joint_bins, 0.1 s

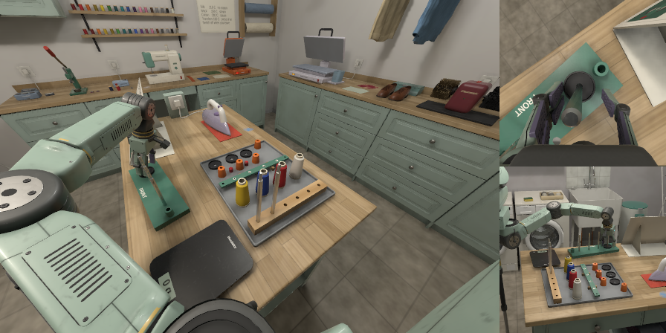R joints -43 109 95 71 86 92 88, 863 130 935, 12 25 -96, 90 -43 0, 66. Torso joints 618. Base. Head -24 40. Camera 234 -34 1357, 70 -31 -64, -40 -91 0

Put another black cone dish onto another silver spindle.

137 128 129 126 128 130 124 139 128 128 128 128 128 128
